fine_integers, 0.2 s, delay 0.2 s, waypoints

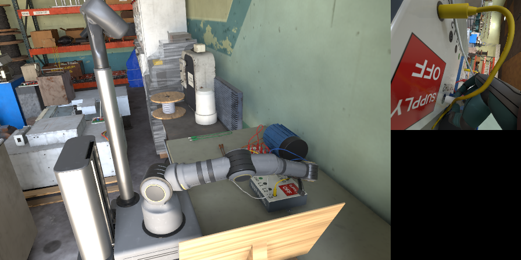R 621 160 72, 54 51 -67, -65 76 6, 0, tips 9 30 89, 16 47 92, 5 38 52. Base. Camera 35 -741 764, 19 89 -41, 97 -23 -6
62115,15985,7205,-7835,22037,4242,0,918,2994,8884,1555,4687,9180,519,3801,5249,0,0,0

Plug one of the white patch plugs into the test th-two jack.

62130,15877,5656,-7869,22048,4180,0,1799,5117,7541,2078,2566,7566,517,3786,5285,-7,-95,7
